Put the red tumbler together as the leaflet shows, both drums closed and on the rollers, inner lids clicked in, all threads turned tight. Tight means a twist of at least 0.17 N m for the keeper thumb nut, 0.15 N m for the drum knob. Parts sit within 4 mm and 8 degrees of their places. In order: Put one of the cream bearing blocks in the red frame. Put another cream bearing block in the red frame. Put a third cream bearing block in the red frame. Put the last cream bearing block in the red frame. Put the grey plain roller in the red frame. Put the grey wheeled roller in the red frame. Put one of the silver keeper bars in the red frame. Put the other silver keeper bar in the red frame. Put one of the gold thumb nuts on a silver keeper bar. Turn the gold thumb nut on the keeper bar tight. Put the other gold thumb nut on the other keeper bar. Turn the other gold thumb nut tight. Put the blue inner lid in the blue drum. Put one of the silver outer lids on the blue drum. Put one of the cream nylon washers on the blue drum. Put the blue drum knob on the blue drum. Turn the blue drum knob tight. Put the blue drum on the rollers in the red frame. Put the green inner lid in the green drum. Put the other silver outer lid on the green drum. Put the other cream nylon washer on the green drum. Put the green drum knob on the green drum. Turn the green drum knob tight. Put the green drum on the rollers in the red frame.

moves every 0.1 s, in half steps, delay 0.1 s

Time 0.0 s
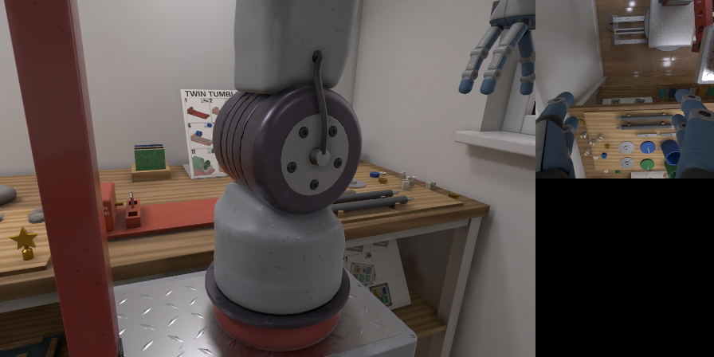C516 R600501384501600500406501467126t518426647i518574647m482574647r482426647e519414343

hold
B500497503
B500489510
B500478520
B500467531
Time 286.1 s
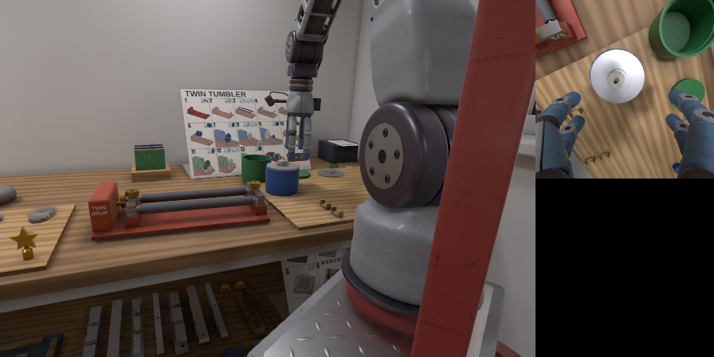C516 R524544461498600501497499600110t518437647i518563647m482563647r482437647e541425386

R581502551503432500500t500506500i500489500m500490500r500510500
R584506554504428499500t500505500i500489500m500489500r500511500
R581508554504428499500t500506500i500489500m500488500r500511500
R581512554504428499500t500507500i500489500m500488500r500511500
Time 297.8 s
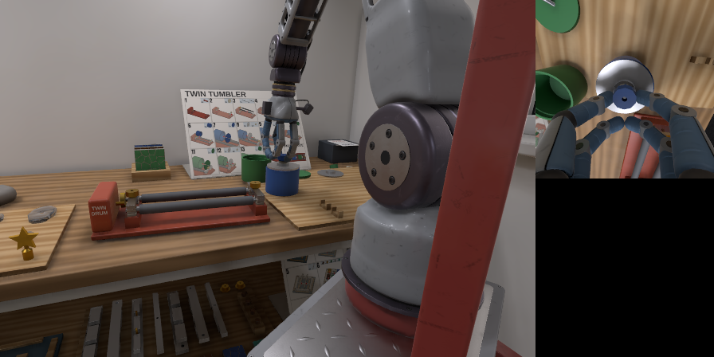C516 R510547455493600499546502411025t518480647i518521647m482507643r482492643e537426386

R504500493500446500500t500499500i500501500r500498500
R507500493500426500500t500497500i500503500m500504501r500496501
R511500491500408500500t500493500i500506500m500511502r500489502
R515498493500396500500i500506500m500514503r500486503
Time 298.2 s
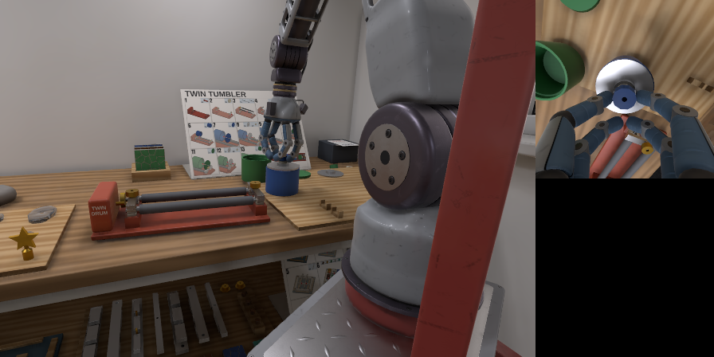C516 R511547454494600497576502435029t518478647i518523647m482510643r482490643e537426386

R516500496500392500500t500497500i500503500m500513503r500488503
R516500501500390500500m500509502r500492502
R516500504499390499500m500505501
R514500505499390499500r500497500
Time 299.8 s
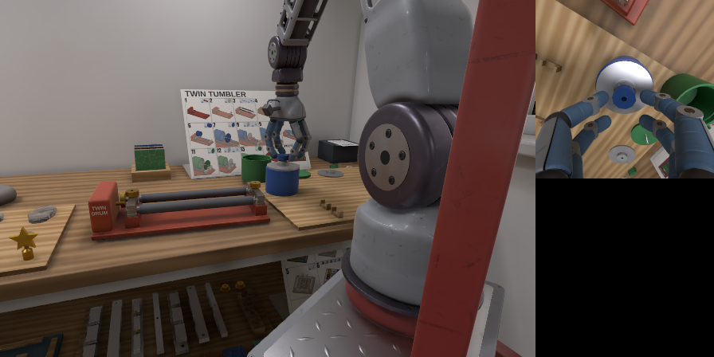C516 R516547461504600505416500555039t518472647i518527647m482527646r482473646e536426387

R484500502500390500500
R486500497500392500500
R484500496499392501500
R487498493499390501500
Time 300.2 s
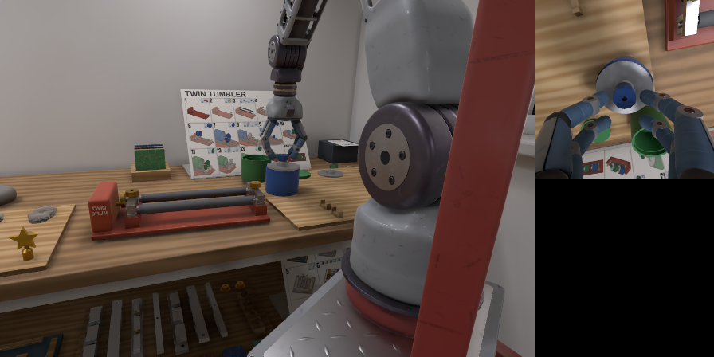C516 R513547462499600507403500476039t518472647i518527647m482527646r482473646e536426386

R489500492500390500500
R490500487500394500500
R493500487500410500500
R497500492499432501500
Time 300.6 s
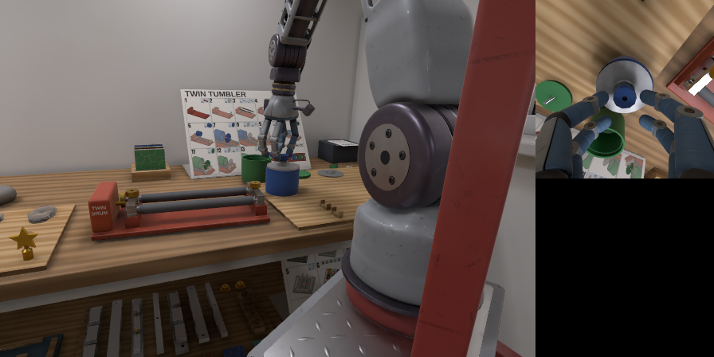C516 R510547460494600504450500413039t518472647i518527647m482527646r482473646e536426386

R499500496499462501500
hold
hold
hold
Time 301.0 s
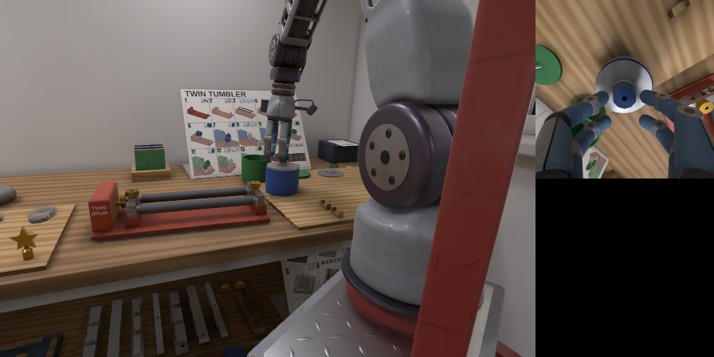C516 R509547458493600501480500402039t518472647i518527647m482527646r482473646e536426387

Rt500504499i500496499m500497500r500503500
Rt500506499i500494499m500496500r500505500
R500500500500502500500t500505500m500496500
R500500500500504500500t500504500i500496500m500496500r500505500
R501502501500510500500t500504500i500496500m500496500r500505500
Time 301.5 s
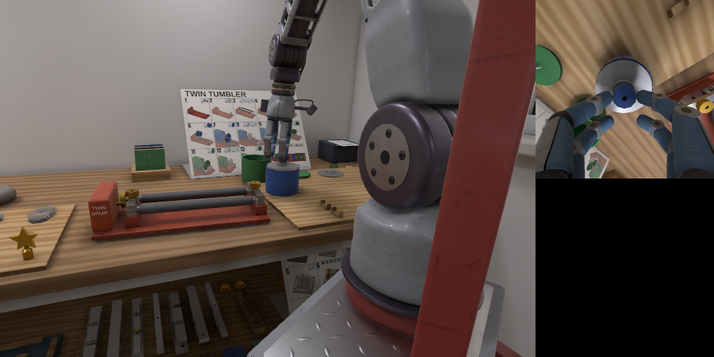C516 R509547458493600501479500402029t518478646i518522646m482523646r482477646e536426387

R503504503500520500500t500504500i500496500m500496500
R503506506501546499500t500503499i500495499m500495499r500505499
R504506510501572499500t500511496i500483494m500484494r500516494
R507506510500592500500t500519491i500472487m500474488r500526487
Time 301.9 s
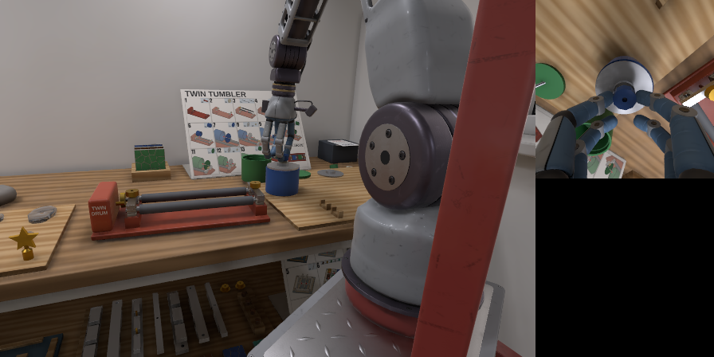C516 R510547459494600503455500411025t518480646i518521646m482518646r482483646e536426387

R510504510500604500500t500521490i500469485m500475487r500525486
R513504510500610500500t500522491i500469486m500484492r500516492
R514504505500612500500t500520492i500471487m500487494r500513494
R517502503500612500500i500472488r500512495
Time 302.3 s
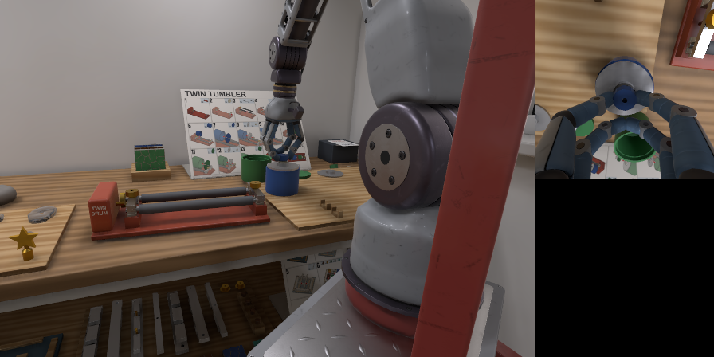C516 R513548461498600506405500468022t518482645i518519646m482506641r482495641e536426387

R517502500501612499500t500518493i500473489m500489495r500511495
R516502496501612499500t500517494i500475490m500490496r500510496
R514504494500612500500t500515495i500477491m500492497r500508497
R513504490500612500500t500514495i500479492m500494497r500506497
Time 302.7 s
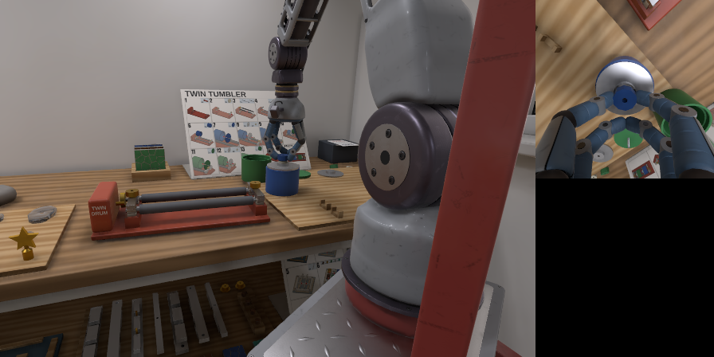C516 R516548461503600506413500549022t518481646i518519646m482506642r482495642e536426387

R511504489501610499500t501512496i500482494m500497499r500503499
R508504486501610499500t501511497i500485496m500499500r500501500
R504504484500612500500t500509497i500487496m500501500r500499500
R501504484499612499500i500488496m500501500r500498500
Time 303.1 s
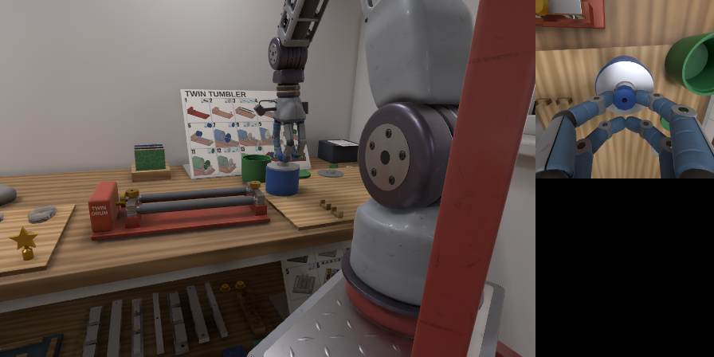C516 R518548458507600502477499597023t519481646i518520646m482507643r482494643e536426387

R498504484499612499500t500507498i500490497m500503501r500496501
R496504484500612500500t500506498i500491497m500504501
R493504485500612500500t500508498i500489497m500501501r500499501
R490504487499612499500t500509497i500488496m500498499r500502499
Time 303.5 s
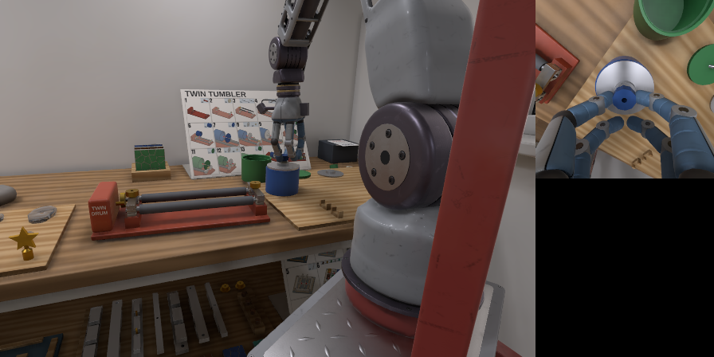C516 R517548455505600496556500583023t518480646i518520646m482510643r482491643e536426387

R487504490499612499500t500511496i500485495m500495498r500505498
R484504493499612499500
R484504496499610499500i500486496m500498500r500502500
R484504499500610500500t500510497m500499500
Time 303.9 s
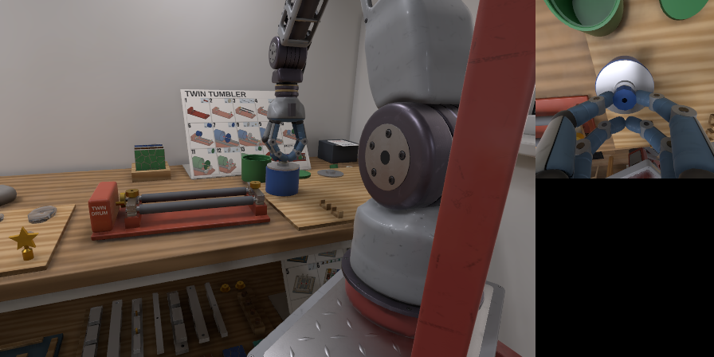C516 R514548453501600493599500514023t518481646i518520646m482508642r482494642e536426387

R484504502501612499500i500487496
R486502506499612499500t500508497m500501500r500499500
R489502509499608501500t501508498i500489497m500502501r500498501
R492500509500592500500t501507498i499490497m500503501r500497501
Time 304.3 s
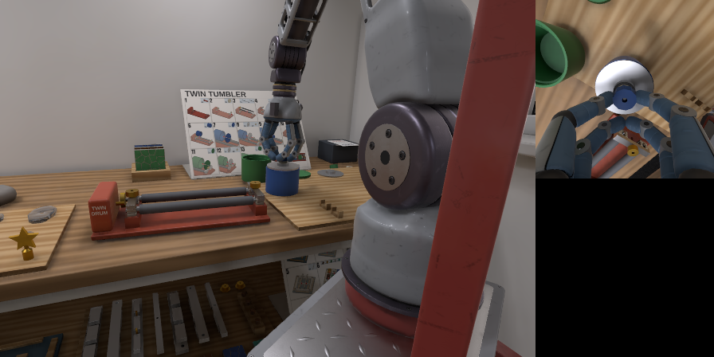C516 R511548454496600495577500437023t518481646i518520646m482508643r482493643e536426387

R494498506500568500500m500503501
R496498504500538500500t500506498i499491498r500497501
Ri499492498m500502501
Ri500491497m500501500r500499500
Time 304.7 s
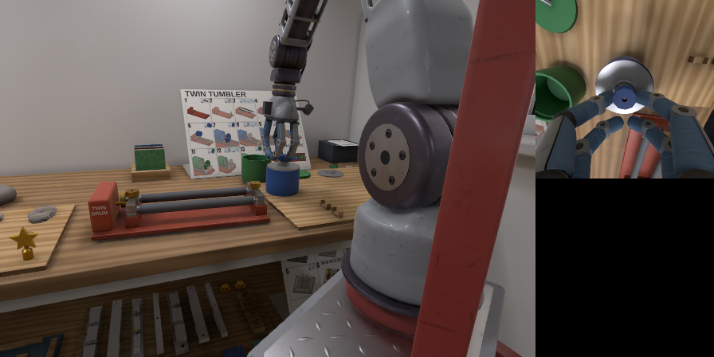C516 R510547455494600497544500410024t519480647i518520647m482511644r482490644e536426387

Rt500507498i500490497
Rt500505499i500492498
Rt500502499i500497499
R500500500500496500500t500499500i500501500
R501500499500484500500r500499501
R503500494500468500500t500499500i500501500m500502501r500498501
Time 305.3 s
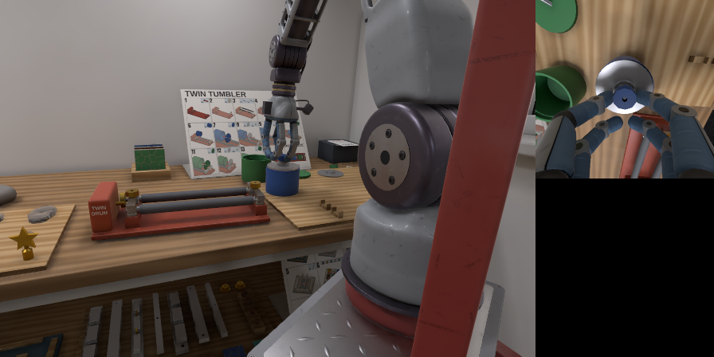C516 R510547455494600497546500411026t519480647i518521647m482512644r482490644e536426387

R504500493500446500500t500499500i500501500
R508500491500424500500t500497500i500503500m500504501r500496500
R511500491500406500500t500493500i500506500m500510501r500490501
R514500494500394500500m500511501r500487501
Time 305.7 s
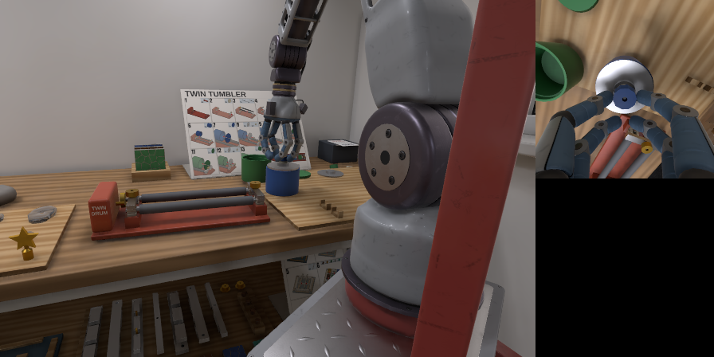C516 R511547454495600495576500435029t519478647i518523647m482514645r482487645e536426387

R516500496500390500500t500497500i500503500m500510502
R516500498500388500500m500506501r500493501
R516500501500388500500
R514500505499388499500m500502500
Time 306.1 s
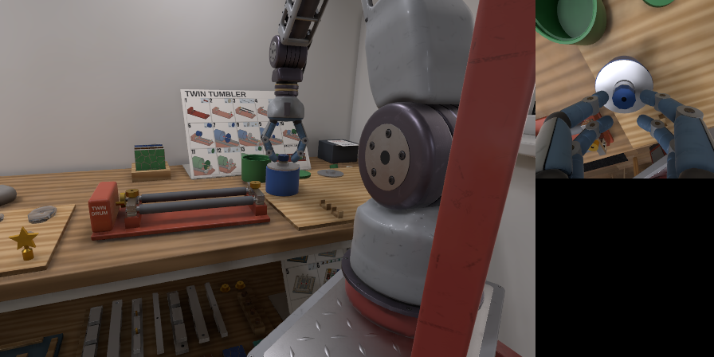C516 R514547453501600494599500510039t519472647i518528647m482525646r482475646e537426386

R514500508499388499500
R513500513499388501500
R509498514499388501500
R504498516500388500500
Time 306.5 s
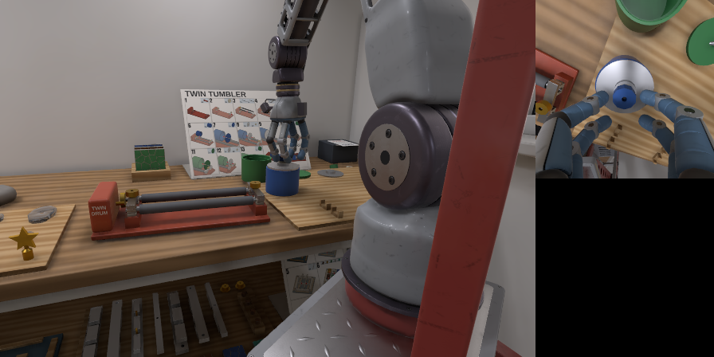C516 R518547455506600496559500581039t519473647i518527647m482527646r482474646e536426387

R502500516500390500500
R500500517500390500500
R496500516500388500500
R493500513499388501500
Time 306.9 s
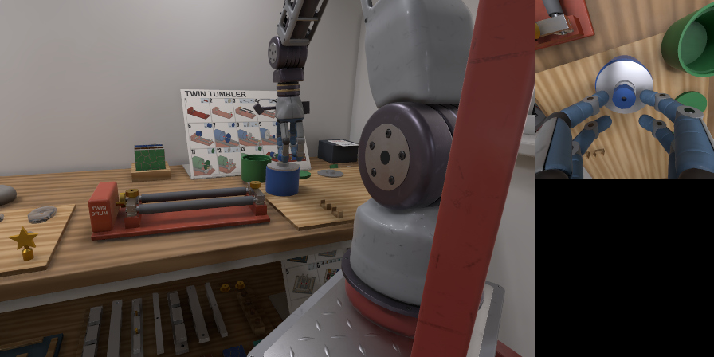C516 R518547458507600501479500598039t519473647i518527647m482527646r482474646e536426387

R490500513499388501500
R487500510500388500500
R485498507501388501500
R484500504500388500500
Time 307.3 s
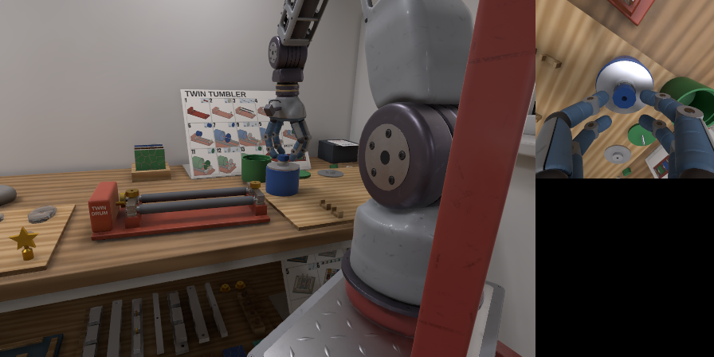C516 R516547461504600506413500550039t519473647i518527647m482527646r482474646e536426387

R486500500500388500500
R483500497499388501500
R486498495499388501500
R487500493500388500500
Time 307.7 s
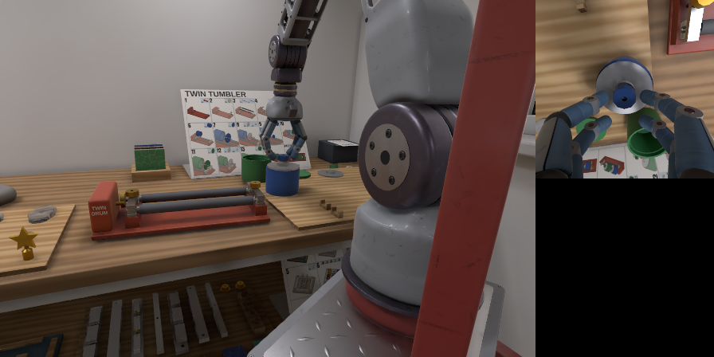C516 R512547461498600506405500469039t519473647i518527647m482527646r482474646e536426387

R489500489501388501500
R491502486500392500500
R496500487500408500500
R497500492499432501500
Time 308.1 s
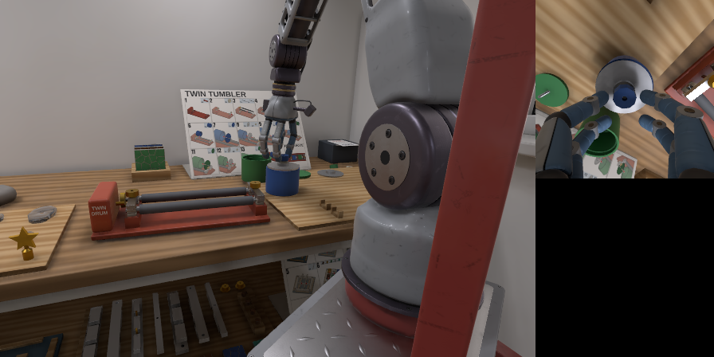C516 R510547459494600503459500409039t519473647i518527647m482527646r482474646e536426386

R500500494500462500500
hold
hold
hold
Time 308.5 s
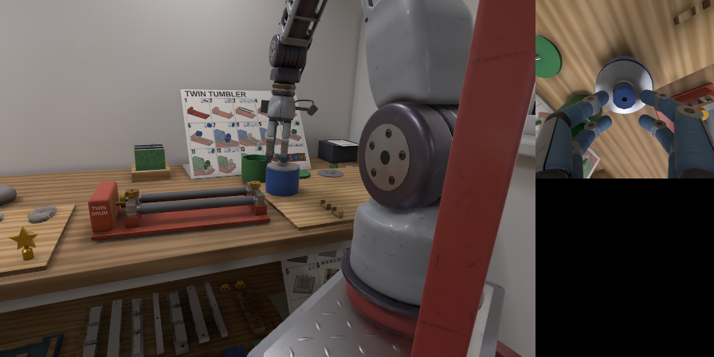C516 R510547458493600501490500400039t519473647i518527647m482527646r482474646e536426386

Rt500502500i500497500m500499500r500501500
Rt500506500i500494500m500495500r500505500
R499500501500502500500
R499500501500506500500t500506500i500494500m500495500r500505500
R501502501500510500500t500505500i500495500m500495500r500505500
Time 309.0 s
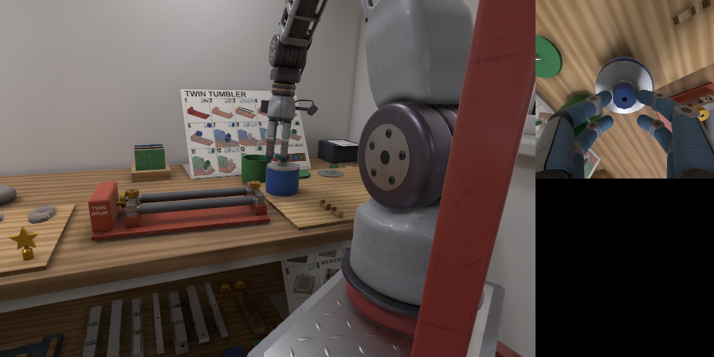C516 R510547458493600501489500401030t519477647i518523647m482523646r482477646e536426386

R503504503500520500500t500502499i500497499m500499500r500501500
R502504507500546500500t500509497i500486495m500488496r500512496
R502506510500572500500t500517493i500475489m500478490r500522490
R506504511500594500500t500521491i500470486m500474487r500526487
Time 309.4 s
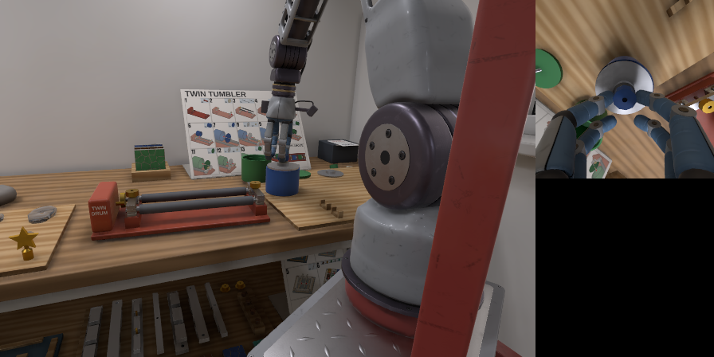C516 R510547459494600502471500404024t519480646i518520647m482518646r482482646e536426387

R510504513500606500500t500519492i500472487m500484492r500516492
R513504510500612500500t500518493i500474489m500490497r500510497
R514504508500614500500t500516494i500476491m500493498r500507498
R516504504500614500500t500515495i500478492m500494499r500506499
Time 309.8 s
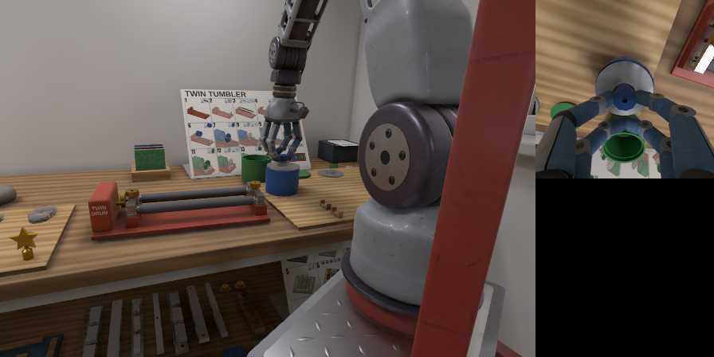C516 R512548461497600506413500451022t519482646i518519646m482506641r482495641e536426387

R516502501501612499500t500513496i500481494m500497499r500503499
R516502498501612499500t500511497i500484495m500499500r500501500
R516504496500614500500t500508497i500487496m500502501r500498501
R514504491500614500500t500507498i500490498m500505502r500495502
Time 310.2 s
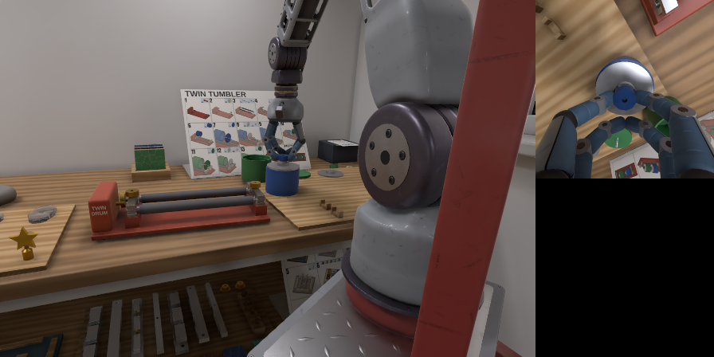C516 R515548461502600507405500532022t519481647i518519646m482507642r482494642e536426387

R511504489501614499500t500505498i500492498m500506502r500494502
R508504486501614499500t500505499i500494499m500507502r500493502
R507504484500614500500t500504499i500495499
R504504484499612499500t500506498i500492498m500501500r500499500
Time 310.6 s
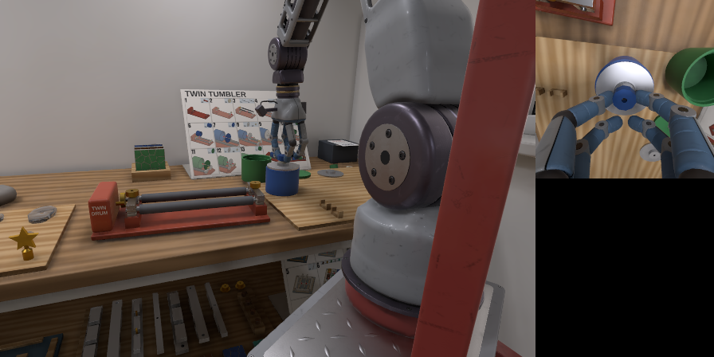C516 R518548459506600503462500593023t519480647i518520647m482512644r482488644e536426387

R500504483499612499500t500509497i500488496m500496498r500504498
R497504483500614500500t500510496i500486495m500493497r500507497
R493504485501614499500t500512496i500483494m500492497r500508497
R490502487499614499500m500494498r500506498
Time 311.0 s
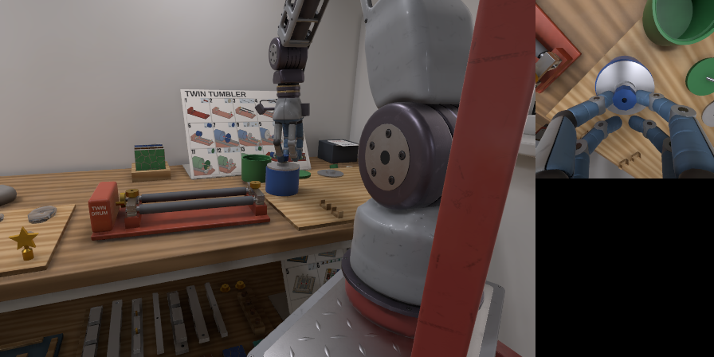C516 R518548455506600497544500590023t518481646i518520646m482511643r482489643e536426387

R487502490499614499500i500483494
R486502492499614499500t500511497i500484495m500499500r500501500
R484502496500612500500t500509497i500487496m500501501r500499501
R484504499500612500500t500508497i500488496m500503501r500497501
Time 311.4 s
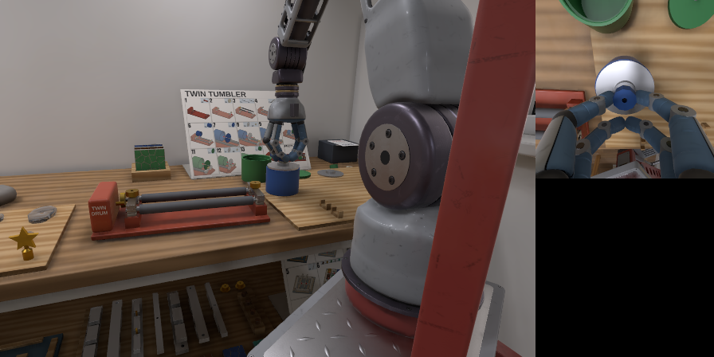C516 R515548453502600493597500526023t518481646i518519646m482507642r482493642e536426387

R484504502500614500500t500506498i500490498m500505502r500495502
R484502504499614499500t500505499i500492498m500506502r500494502
R487500507499610499500t500506498m500503501r500497501
R490500507500592500500t500507498i500490497m500501500r500500499
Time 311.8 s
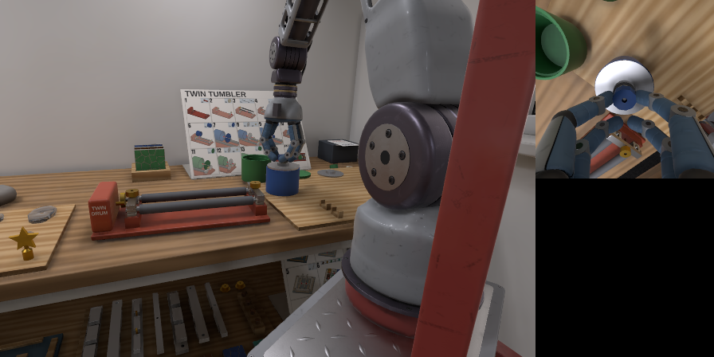C516 R512548454496600494583500445023t518480647i518520647m482512644r482489644e536426387

R493498507500568500500t500508498m500498500
R496498504500538500500t500509497i499488496m500497499r500503499
R499498501500514500500t500510497i499487496m500496499
Rt500508497i499488496m500498499
